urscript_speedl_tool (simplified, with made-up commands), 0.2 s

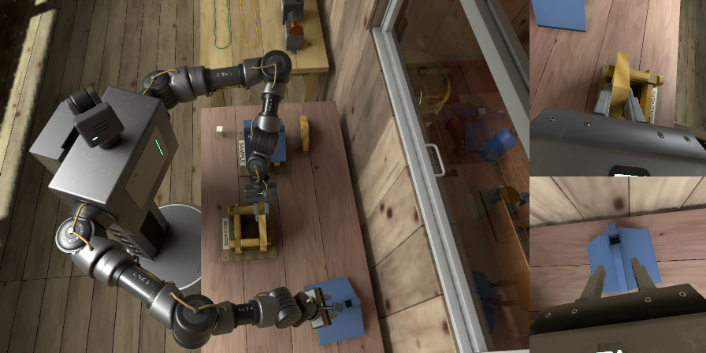R 224 1293 173, 57 81 14, 23 0 -97, 47. L 3 1271 471, 5 78 -62, -100 1 -8, 22. Base. Camera 1428, 1 90 44, 100 -1 0

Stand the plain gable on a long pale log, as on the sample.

right: speedl(in_tool([0.000, 0.000, 0.000, 0.00, 0.00, 0.00]), a=5)
right: rq_move(146)
left: speedl(in_tool([-0.035, 0.001, 0.037, 0.00, 0.00, 0.00]), a=5)
left: rq_move(255)
set_base([0.000, 0.000, 0.00])
